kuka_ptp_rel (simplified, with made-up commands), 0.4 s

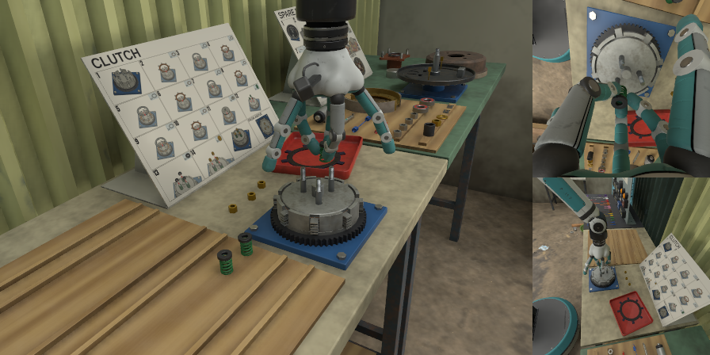R joints 3 31 110 0 38 44, 560 -25 138, 0 0 -100, 68 -73 0, 13, tips 0 -14 146, 95 -31 143, 8 11 146, -9 13 146, -91 -29 145. Torso joints 733. Camera 331 532 398, 46 -76 -45, -87 -49 -6

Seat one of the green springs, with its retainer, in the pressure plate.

PTP_REL {A1 1.61, A2 0.41, A3 0.87, A4 0.57, A5 -1.45, A6 1.46}
GRIP(0.1)
SET_index({index_x -4.3, index_y 0.8, index_z 2.4})
SET_little({little_x 1.0, little_y 0.1, little_z 0.1})
